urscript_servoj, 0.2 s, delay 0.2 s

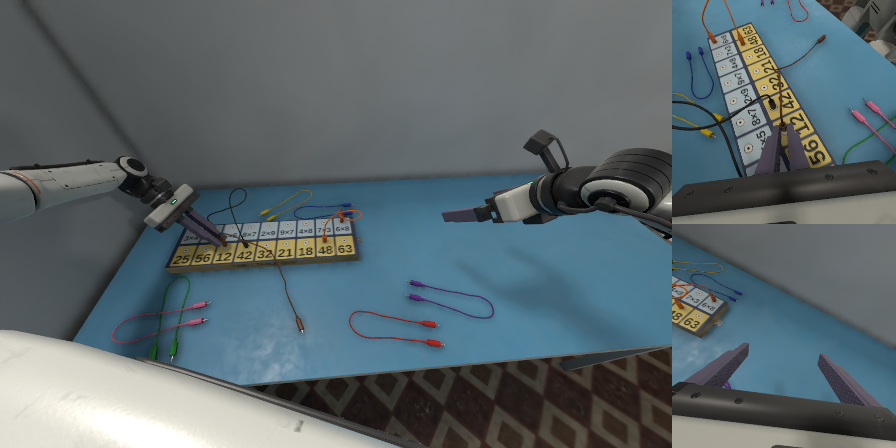R joints 80 56 -81 109 -119 58 -158, 593 -201 228, 61 24 -76, 54 -82 18, 128. L joints 78 64 -110 52 141 -76 -118, 454 451 66, 1 -58 -82, -100 -1 0, 12. Torso joints 371. Base. Head 14 48. Camera 145 19 588, 65 16 -74, 24 -97 0
servoj([1.3935, 0.9750, -1.4181, 1.8969, -2.0717, 1.0123, -2.7638]) # right
rq_move(0) # right
servoj([1.3689, 1.1180, -1.9253, 0.9031, 2.4669, -1.3289, -2.0515]) # left
rq_move(231) # left
set_torso([0.371])
set_base([0.000, 0.000, 0.0000])
set_head([0.2459, 0.8395])

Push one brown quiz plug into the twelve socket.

servoj([1.3937, 0.9739, -1.4181, 1.8955, -2.0712, 1.0128, -2.7643]) # right
servoj([1.3522, 1.1125, -1.9245, 0.8971, 2.4686, -1.3170, -2.0593]) # left
rq_move(255) # left
set_base([0.000, 0.000, -0.0005])
